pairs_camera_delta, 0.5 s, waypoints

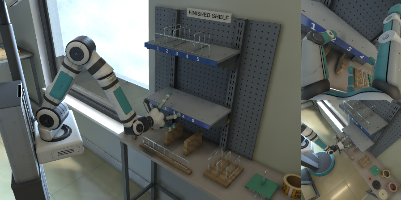R 97 69 1401, 68 -22 70, 67 58 -47, 111, tips 0 -67 147, 110 -36 132, 36 50 147, -36 50 147, -112 -36 129. Base. Camera 988, 0 -89 -46

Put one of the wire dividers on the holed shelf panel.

position x=-14 y=+52 z=-34 rotation rx=-16.1 ry=-4.2 rz=+2.6 grip=-37 thumb thumb_x=+0 thumb_y=+16 thumb_z=+0 index index_x=+3 index_y=-1 index_z=-4 middle middle_x=-13 middle_y=-18 middle_z=-5 ring ring_x=+13 ring_y=-17 ring_z=-5 little little_x=+1 little_y=+0 little_z=+1
